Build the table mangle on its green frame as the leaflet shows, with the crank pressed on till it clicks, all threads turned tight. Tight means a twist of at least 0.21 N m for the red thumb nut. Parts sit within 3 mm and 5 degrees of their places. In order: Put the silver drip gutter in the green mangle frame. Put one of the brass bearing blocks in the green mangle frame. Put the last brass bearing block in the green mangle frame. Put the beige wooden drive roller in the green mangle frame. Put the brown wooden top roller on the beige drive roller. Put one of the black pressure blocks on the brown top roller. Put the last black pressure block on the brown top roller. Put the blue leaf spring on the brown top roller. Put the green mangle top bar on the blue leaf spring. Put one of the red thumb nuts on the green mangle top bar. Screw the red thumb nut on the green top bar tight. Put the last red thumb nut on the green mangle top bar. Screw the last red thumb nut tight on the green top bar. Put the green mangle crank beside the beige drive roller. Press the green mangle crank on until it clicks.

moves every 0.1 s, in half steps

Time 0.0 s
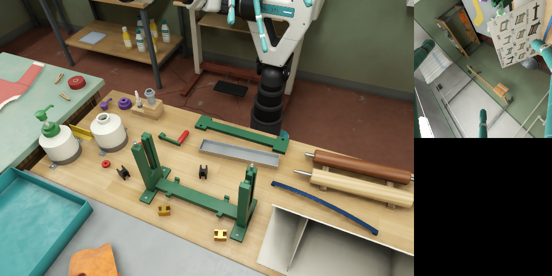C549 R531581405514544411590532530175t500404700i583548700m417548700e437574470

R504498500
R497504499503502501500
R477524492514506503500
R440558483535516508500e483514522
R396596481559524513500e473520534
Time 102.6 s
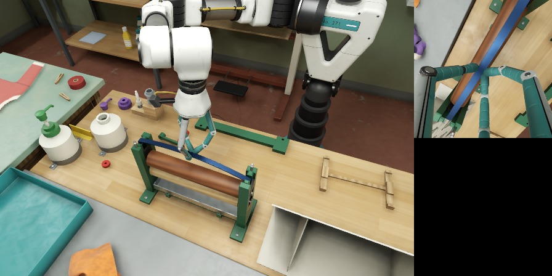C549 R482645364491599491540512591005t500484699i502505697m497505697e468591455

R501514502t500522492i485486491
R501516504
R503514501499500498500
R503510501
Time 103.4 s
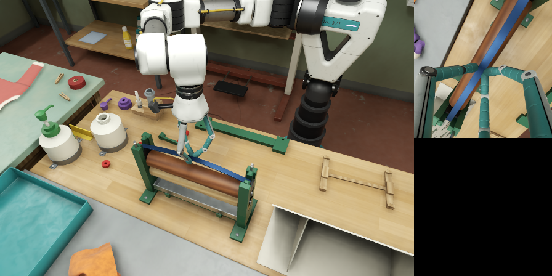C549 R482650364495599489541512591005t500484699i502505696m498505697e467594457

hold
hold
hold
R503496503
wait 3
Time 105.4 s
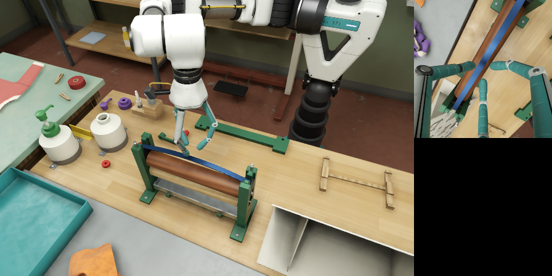C549 R482640364495599489541512591030t500478699i518511700m482511699e468590456

Ri501500500
B500497500
B499489500
B497476500
B495464500
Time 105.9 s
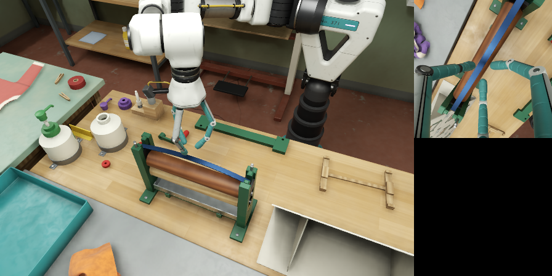C549 R480639366494599490540512591030t500478699i519511699m482511699e464590459

B494453501
B494445501
B493440501
B492439500
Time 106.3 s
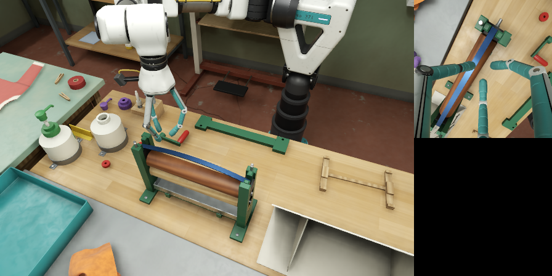C549 R460640379495599489540512591030t500478699i519511699m482511699e445590472

B492440500
B493443500
B494448500
B495456500
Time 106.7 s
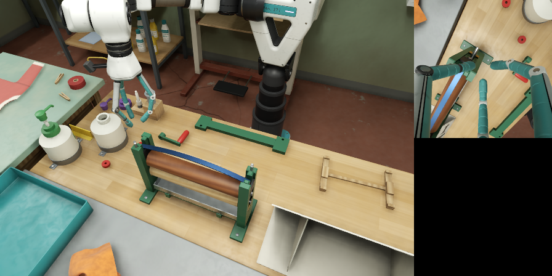C549 R439640394495599489540512591030t500478699i519511699m482511699e425590486

B496466501
B497478500
B499490500
hold
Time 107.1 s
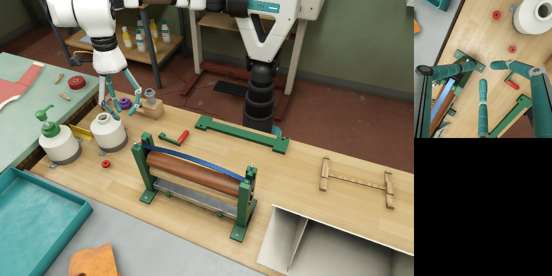C549 R430640400495599489540512591030t500478699i519511700m482511699e417589490

hold
hold
hold
hold
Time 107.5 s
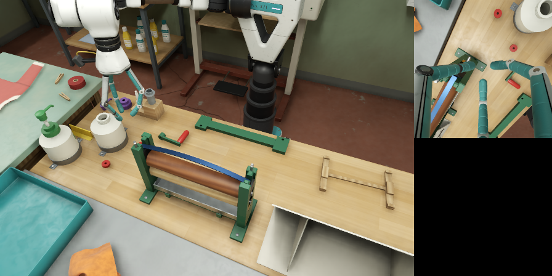C549 R432639398494599490540512591030t500478699i519511700m482511699e417590490

hold
hold
hold
hold
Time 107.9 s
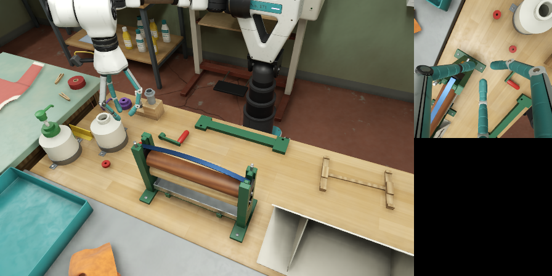C549 R431640399495599489540512591030t500478699i519511700m482511699e416590491

R518506508496500501500
R534516515491500505500
R563534529484500508500
R588548539478500511500t500497500i503502500m497501500
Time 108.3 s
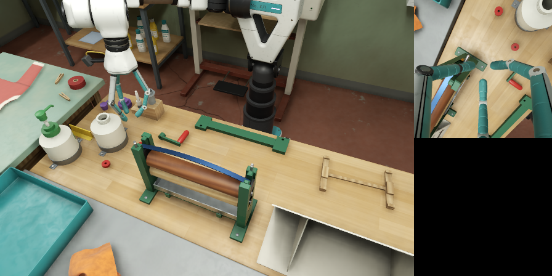C549 R436643401491598484540518590030t500478699i519511700m482511699e415591494

R609560548474500510500t500492500i507505500m492504500
R618566551473500508500t500487500i512507500m488507500
R620568550482500503500t500485500i513507500m487508500
R619568548494500496500t500490500i509505500
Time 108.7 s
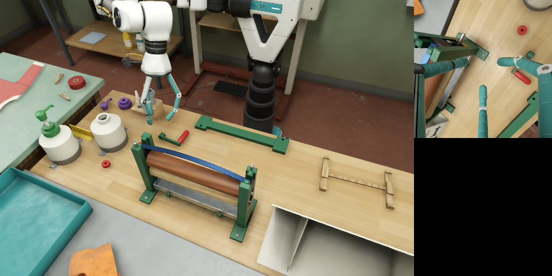C549 R455654408487595471539532586062t500462700i532518700m468519699e413596500

R618568544509500490500e506518470
R617568543518500486500m498501500
R617568543525500486500
R617568543527500485500
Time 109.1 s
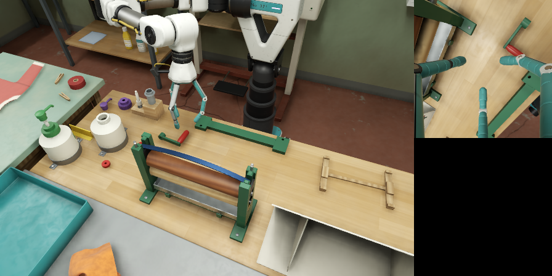C549 R472665415492597478541523588067t500460700i534520700m465520699e415598493

R617568543525500488500
R617568541524500491500
R617568543521500494500
R618568544519500495500e544532419
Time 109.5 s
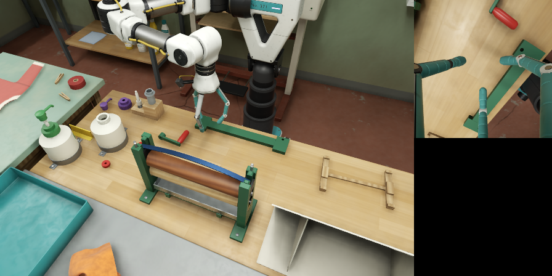C549 R494678423498600493542507591067t500460700i535520700m465520699e420604479

R618568544514500497500
R618566544510500498500
R616566545
R611562543504500499500
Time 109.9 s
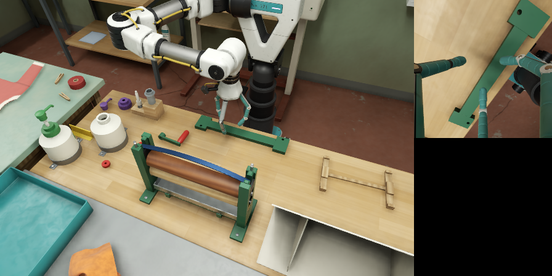C549 R513690431499600499542502591067t500460700i535520700m465520699e430609464

R589552536
R566538526
R538520515
hold
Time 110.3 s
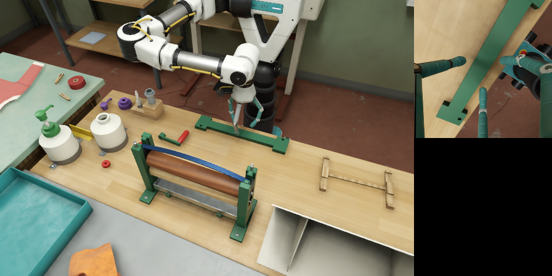C549 R523696435499600500542501591067t500460700i535520700m465520699e438615455

hold
R503498503
hold
hold
R503510501502500499500
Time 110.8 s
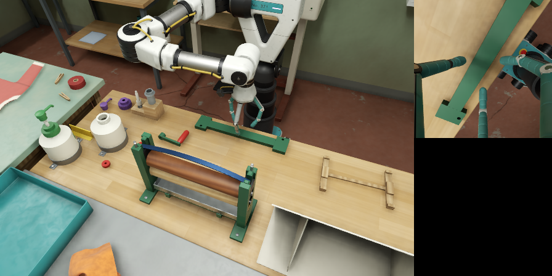C549 R523696435500600500542501591067t500460700i535520700m465520699e438615455

R501522504
R501536504
R501542504
R503538503
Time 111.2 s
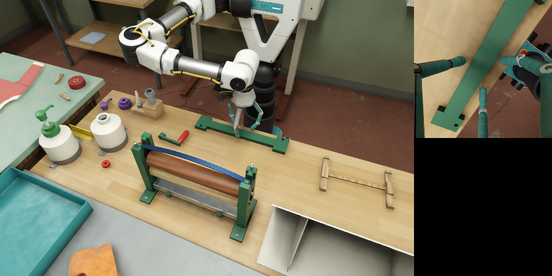C549 R523702436500600501542500591067t500460700i535520700m465520699e438618456

R503528501t500503500i497499500m502499500
R503516501500498500500t500508500i493496500m507496500
R503508501t500512500i490494500m510494500
Rt500512500i490494500m510494500
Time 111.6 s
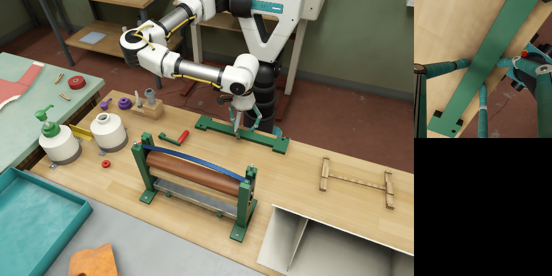C549 R523705436500600501541499591049t500469700i527516700m473516700e438621456

Rt500507500i489494500m510494500
Rt500508498i492494498m508495498
Rt500523492i476484490m524484490
Rt500538485i461474479m538475480
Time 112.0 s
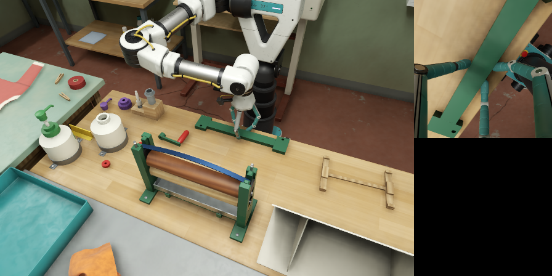C549 R523705436500600501541500591032t500471699i513514697m487514697e438621456

Rt500542483i463472479m536472480
Rt500543483i479471486m521472486
Rt500539485i485470488m515471488
Ri487469488m514470488
Rt500540485i488469489m513469489
Ri489469489m512469489
Ri490469489m510469489
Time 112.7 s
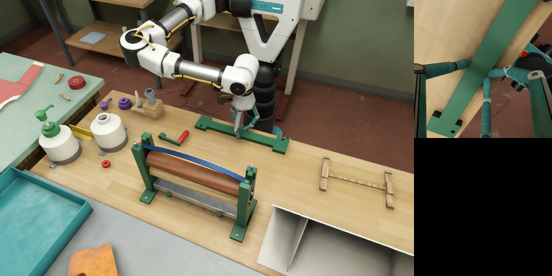C549 R523705436500600500541500591024t500469698i505512694m495512694e438621456

R499496498i491468490m509469490
Rt500542484i493468490m508469490
Ri494468490m507468490
Ri495468491m505468491
Ri496468491m504468491
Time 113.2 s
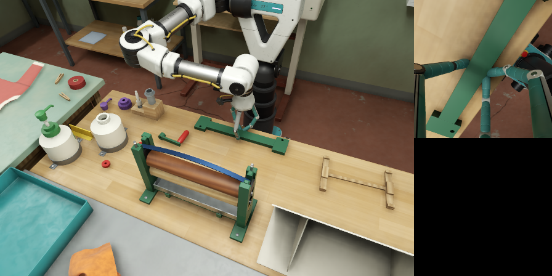C549 R523705436500600501541499591024t500468698i505510695m494510695e438621456

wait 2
R502488499
R501478497
R494456485e489470504
R487434473e486456508
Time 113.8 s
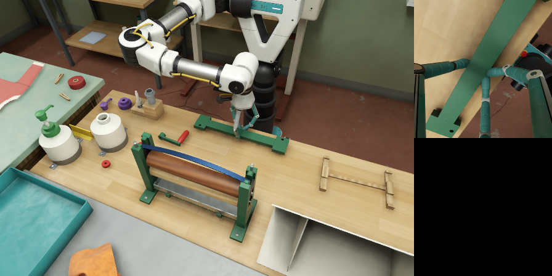C549 R522702435500600501541499591024t500467698i505510695m494510695e437619456

R475412452e481446512
R467400436e482442514
R460394425e482442515
R456394420e486444514
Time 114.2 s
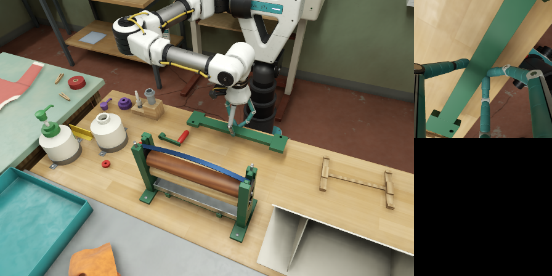C549 R516686424500600501541499591024t500467698i505510695m494509695e435610457

R456394420t500545483i497469491e490446513
R456394419e495448508
R457394418e500450504
R457394418e504452500
